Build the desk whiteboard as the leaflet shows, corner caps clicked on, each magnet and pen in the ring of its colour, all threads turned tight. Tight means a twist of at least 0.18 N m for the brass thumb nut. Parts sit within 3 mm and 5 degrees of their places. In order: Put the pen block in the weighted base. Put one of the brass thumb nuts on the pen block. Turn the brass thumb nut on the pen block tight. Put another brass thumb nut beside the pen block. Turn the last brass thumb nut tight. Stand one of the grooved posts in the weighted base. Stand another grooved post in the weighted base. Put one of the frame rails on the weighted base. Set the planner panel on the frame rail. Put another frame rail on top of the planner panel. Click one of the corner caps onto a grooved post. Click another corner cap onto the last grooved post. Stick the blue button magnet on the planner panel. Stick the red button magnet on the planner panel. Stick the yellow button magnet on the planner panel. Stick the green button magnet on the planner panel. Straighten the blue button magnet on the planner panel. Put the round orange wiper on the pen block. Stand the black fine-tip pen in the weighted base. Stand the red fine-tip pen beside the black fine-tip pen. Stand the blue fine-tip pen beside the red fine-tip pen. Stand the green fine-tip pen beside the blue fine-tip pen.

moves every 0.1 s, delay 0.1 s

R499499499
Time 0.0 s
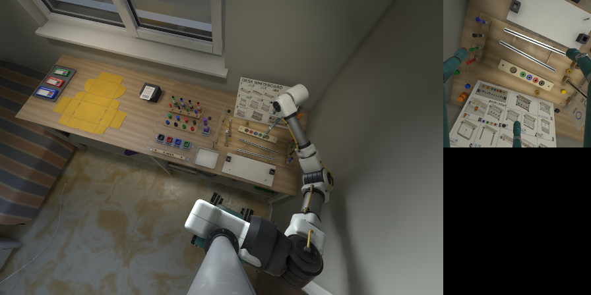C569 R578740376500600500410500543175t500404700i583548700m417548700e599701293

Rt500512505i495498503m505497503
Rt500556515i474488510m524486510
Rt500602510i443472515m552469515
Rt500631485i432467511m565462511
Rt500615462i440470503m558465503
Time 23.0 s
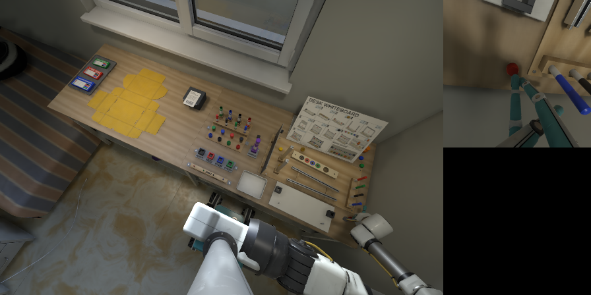C568 R676775259532594512560470575048t500579673i498508713m500496712e635641188

R499481500e500485499
R499472499e500476499
R498467499e500471500
R498468499e500471500
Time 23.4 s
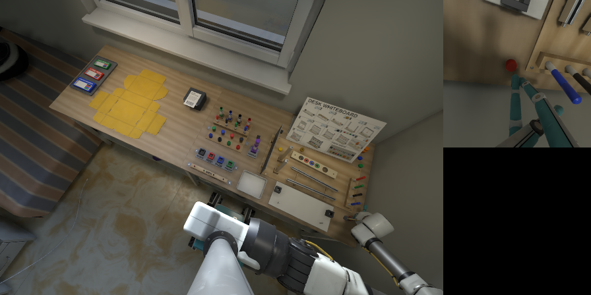C568 R677774260532594512560470575048t500579673i498508713m500496712e635639189

R499470500e501472500
R499472500e501474500
R499472499e501474501
R498471500e501473500
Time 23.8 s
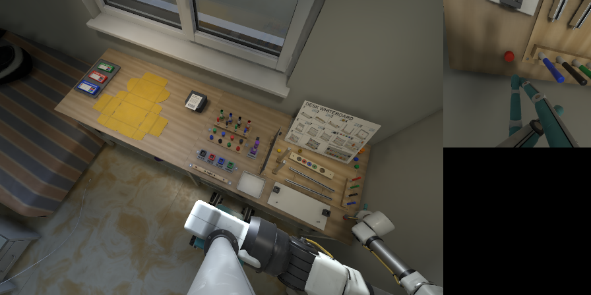C568 R677774261532594512560471575048t500579673i498508713m500496712e636639191

R498473500e501475501
R498479500e501481501
hold
hold
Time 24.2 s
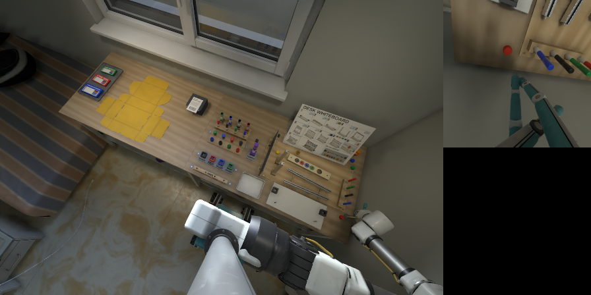C568 R678775262532594512560470575048t500579673i498508713m500496712e636641192

hold
R499498499
hold
hold
R497500503498499502500
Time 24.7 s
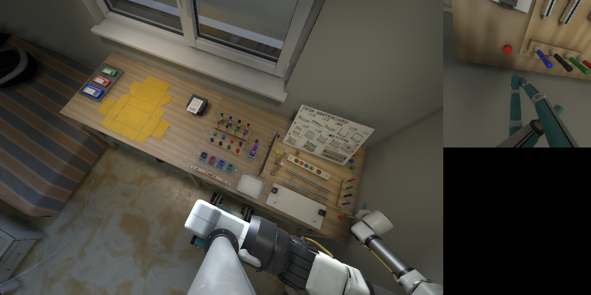C568 R678775262532594512560470575048t500579673i498508713m500496712e636641192

R494503509496497506500
R486510520493493512500
R478516531491490517500
R467521543491489519500
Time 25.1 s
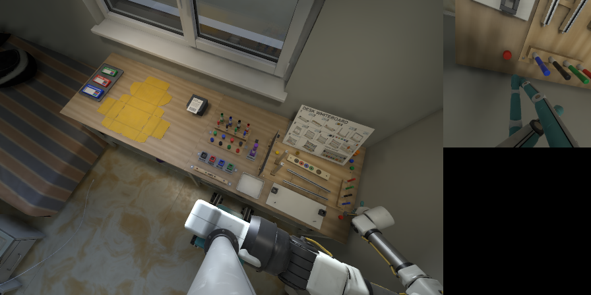C568 R675778266523597508558479579048t500579673i498508713m500496712e637645193

R459523552492490518500
R453520559495493514500
R452515562497495509500
R452509562
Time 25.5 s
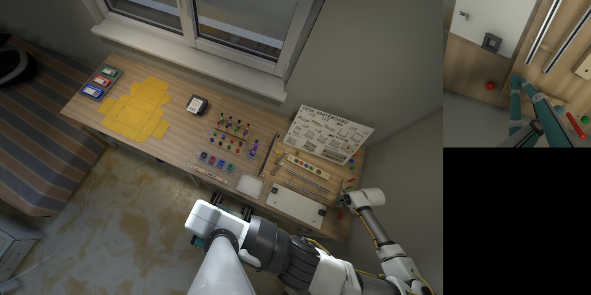C568 R658787286502600501551498586048t500579673i498508713m500496712e637676203

R454506559499499502500
R459504551
R468503541
R480501525
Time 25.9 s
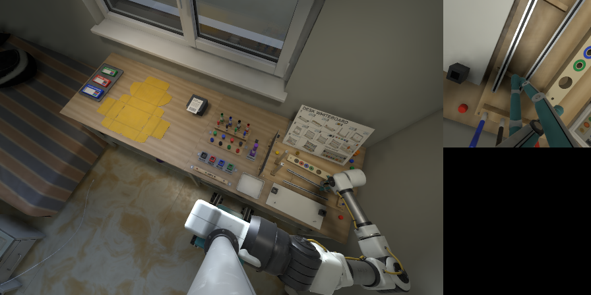C568 R646789302500600500550500586048t500579673i498508713m500496712e635689213

R491500511500500499500
hold
R499499499
hold
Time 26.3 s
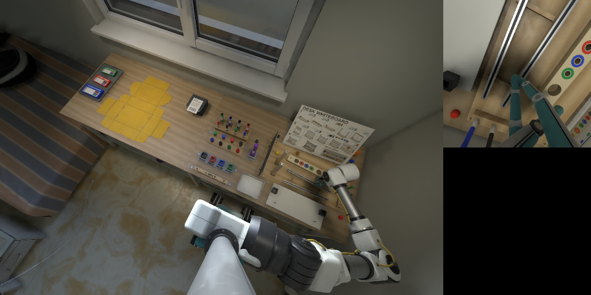C568 R643789307500600500550500586048t500579673i498508713m500496712e633694218

Rt500499501i499498500m499503500
Rt500477517i512504502m487510502
Rt500432536i541518501m459527502
Rt500388537i567532494m440538497
Rt500363512i563530489m434540487
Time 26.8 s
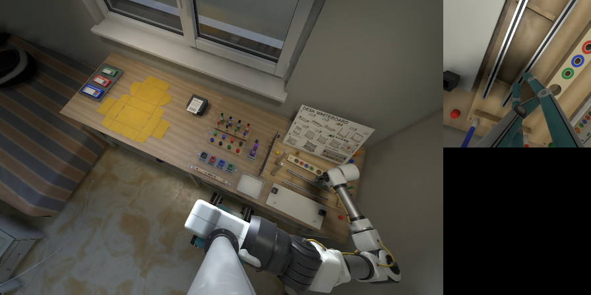C568 R643789307500600500550500586047t500533702i522518715m475513715e633694218

Rt500395491i549524485m453528485
hold
Rt500479492
hold
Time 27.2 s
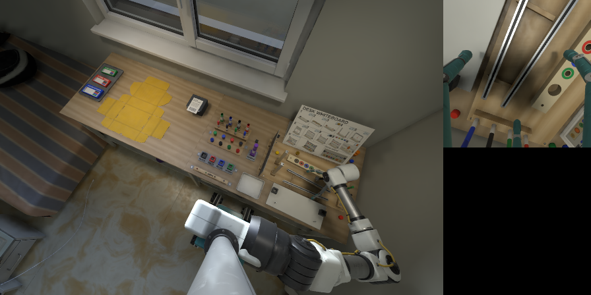C568 R643789307500600500550500586175t500406700i583548700m417548700e633694218

R499498502t500500499i498499500m501499500
R498498511t500508500i493496500m507496500
R497498524t500512500i490494500m510494500
R495499542t500511500i491494500m509495500
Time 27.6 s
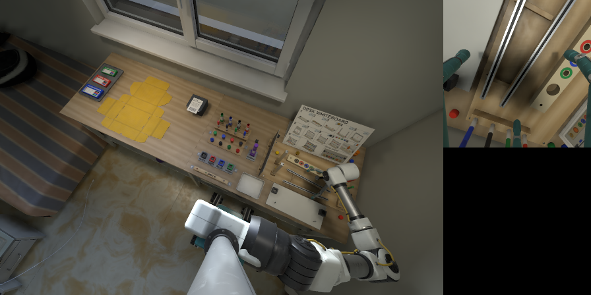C568 R642789310500600500550500586163t500412700i576544700m424544700e633695221

R495502555t500511500i491494500m509495500e489520552
R495504564t500511500i490494500m509495500
R496506565t500511500i490495500m509495500
R496509554t500511500i490495500m509495500
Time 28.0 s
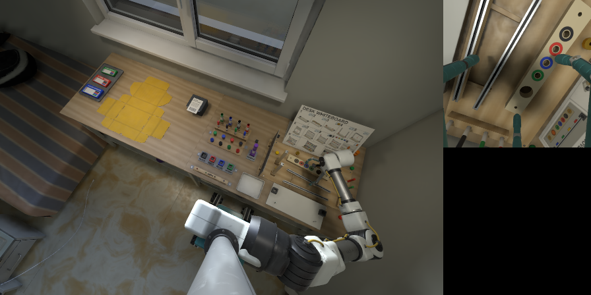C568 R642791327500600500550500586138t500425700i565537700m434538700e630701234

R497512540t500511500i490495500m509495500
R498515522t500511500i490494500m509495500
R499516509t500511500i490494500m509495500
R500513501t500511500i490494500m509495500
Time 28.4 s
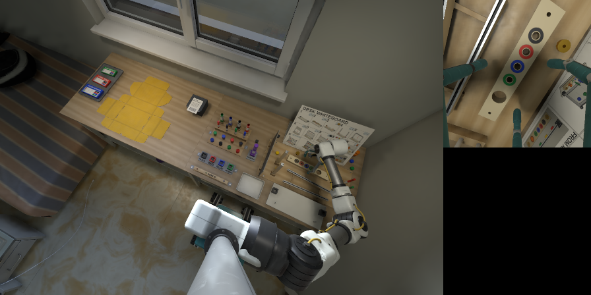C569 R641795340500600500550500586111t500439700i553531700m445532700e624705250

R499509499t500511500i490494500m509495500
R499505499t500505500i496498500m510494500
R498503500t500505500i496497500m504498500
Ri497498500m504498500
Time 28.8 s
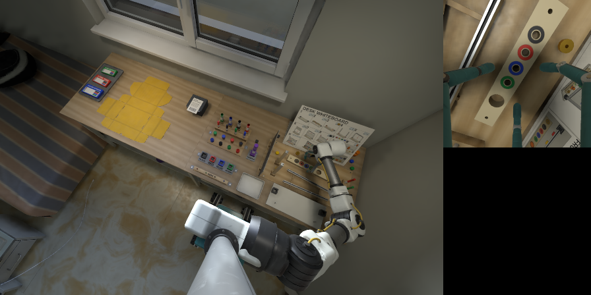C569 R642799340500600500550500586087t500450700i543525700m457525700e623707252

Rt500505499i494496499m505497499
R499499499t500515498i482490497m518489497
Rt500502500i498499500m502498500
Rt500496501i505503501m496502501
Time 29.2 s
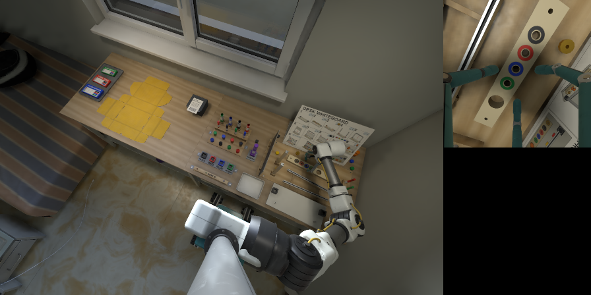C569 R641799340500600500550500586061t500462698i531518698m468518698e623707252

hold
hold
R499505500
R499512500
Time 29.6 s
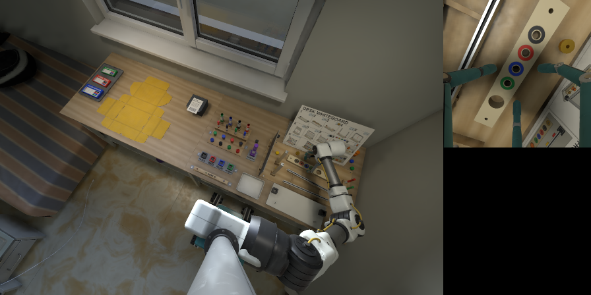C569 R641800340500600500550500586079t500454700i540523700m460523700e623707252

R499517500
R498516500
R498512500
R498507499
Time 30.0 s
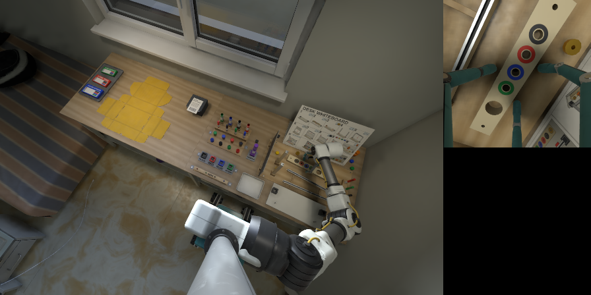C569 R641806340500600500550500586079t500454700i540523700m460523700e620709253

R499503499
hold
hold
hold
Rt500515500i489494500m511494500
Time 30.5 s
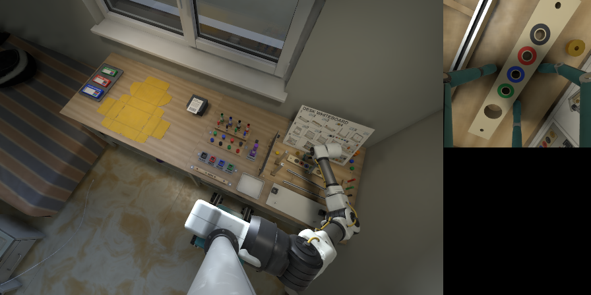C569 R641807340500600500550500586079t500454700i540523700m460523700e620709254

Ri487493500m513493500
hold
Rt500509499i492494499m508494499
Rt500513498i490491499m510491498
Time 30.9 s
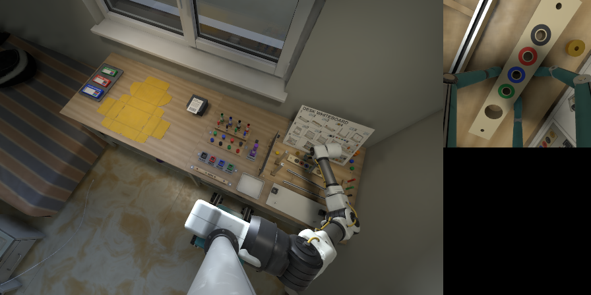C569 R641807340500600500550500586059t500464700i530519700m470519700e620709254

Rt500518497i488488498m512488497
Rt500521496i487486497m514486496
Rt500522495i487483495m513484495
Ri488482495m513482495
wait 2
R499489500
R498479499
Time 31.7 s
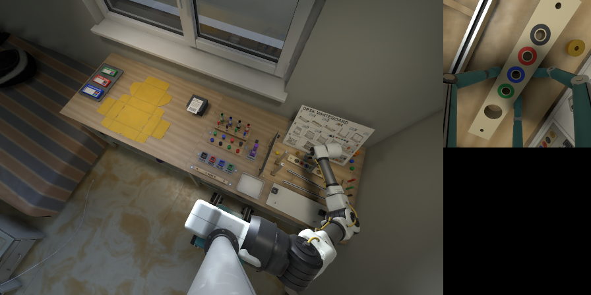C569 R641807340500600500550500586054t500464700i527517700m473517700e620709254

R496472493
R492472483
R484473467500499500500e518489462
R476472452500498500500
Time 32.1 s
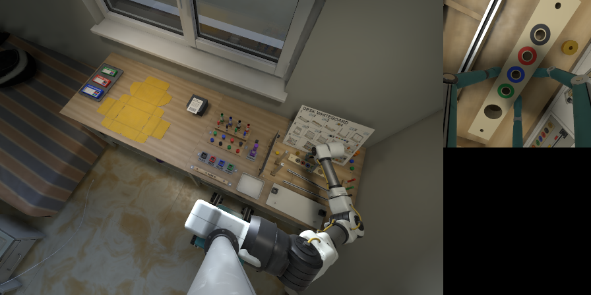C569 R640800338501600500550499586054t500464700i527517700m473517700e623708249

R470472440500497500500
R466474434499497500500
R465480430499497501500
R464486428
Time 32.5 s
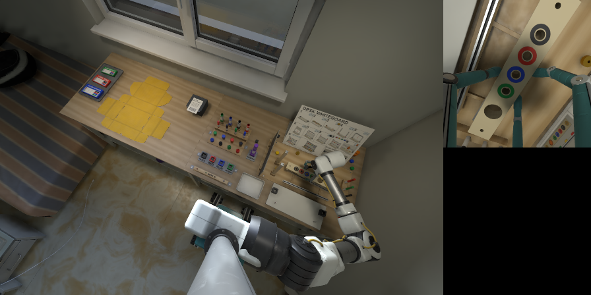C568 R632791321501600501548499588054t500464700i527517700m473517700e629702230

R464490426499498501500
R464492426
R465493426
R466495429499499501500
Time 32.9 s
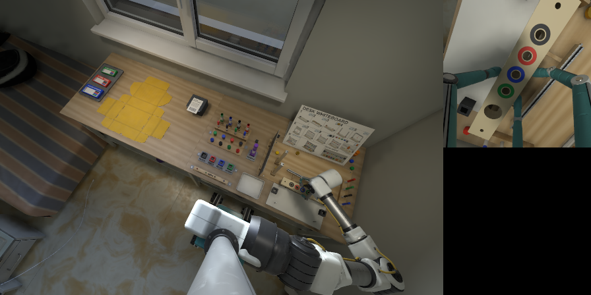C568 R620787296501600500546499589054t500464700i527517700m473517700e633691209

R471499439
R476504453500499501500
R485510471
R492514486
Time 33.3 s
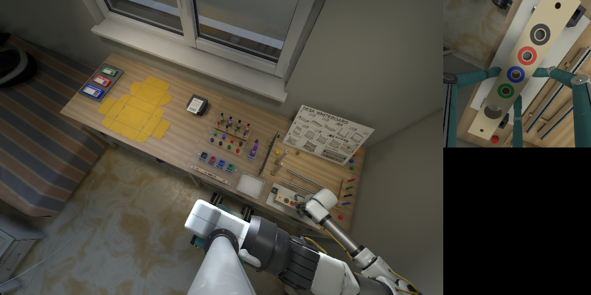C568 R610787275501600500545500589054t500464700i527517700m473517700e635676197

R497513495
R498510499499500500500
R499505499
R499503500
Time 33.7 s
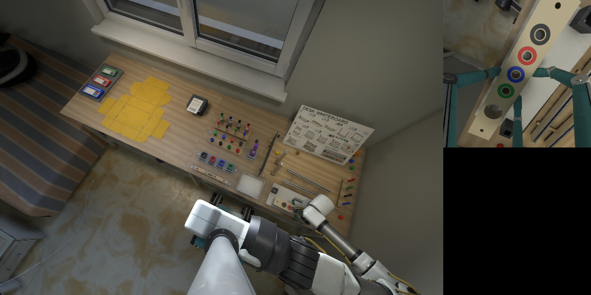C568 R608792271500600500545500589054t500464700i527517700m473517700e634677195

hold
hold
hold
hold
hold
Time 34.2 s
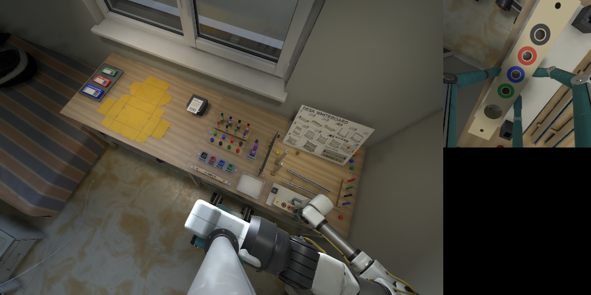C568 R608793271500600500545500589054t500464700i527517700m473517700e634678195

R499500500
R499502501500500501500
R499503501
R499504500
R499503499
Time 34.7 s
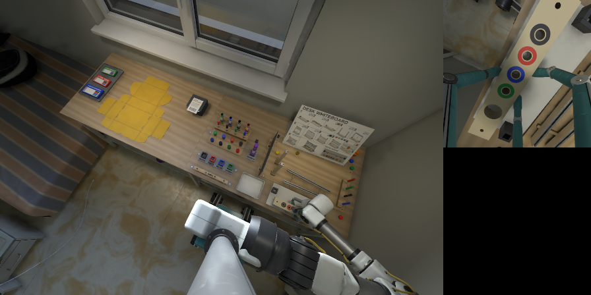C568 R608794272499600500545501589054t500464700i527517700m473517700e634678196

R499504499
R499504500
R499506500
R498510500e499504502
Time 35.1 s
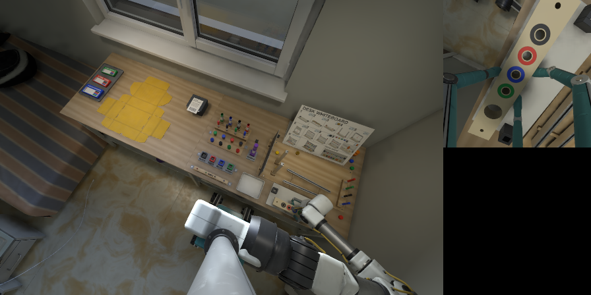C568 R608796272499600500545501589054t500464700i527517700m473517700e634679196

R498514500e499506503
R498515500e498508503
R499515499
R499511499
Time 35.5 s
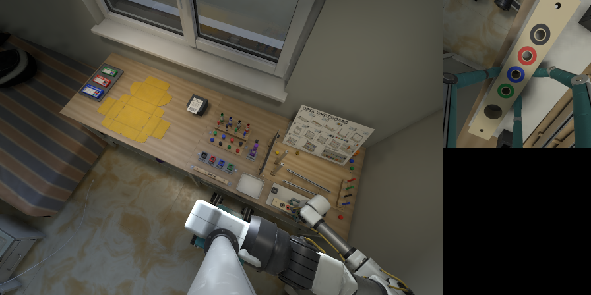C568 R608801272499600500545501589054t500464700i527517700m473517700e633682197

R499508499
R499504500
hold
hold
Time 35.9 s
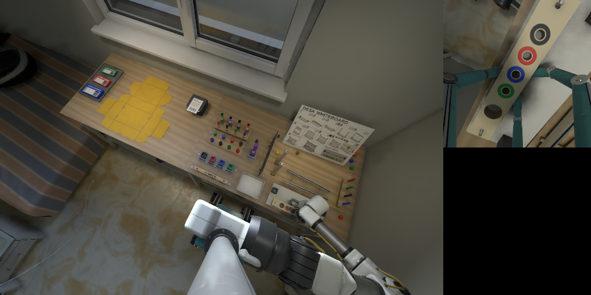C568 R608804272499600500545501589054t500464700i527517700m473517700e632685197

hold
Rt500503500i500499500m500499500
Rt500501500i500500501m500500501
Rt500499500i501500500m499500500
Rt500499500i501500500m499500500
Rt500498499i502500499m498500499
Rt500498500i503501500m497501500
Rt500493499i509504499m491504499
Rt500495500m492503500
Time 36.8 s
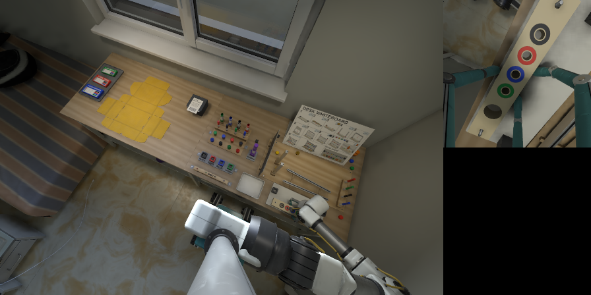C568 R608804272499600500545501589065t500459700i532520700m468520700e632685197

Rt500498500i506502500
Rt500501500i502500500
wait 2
R499493499
R499483499
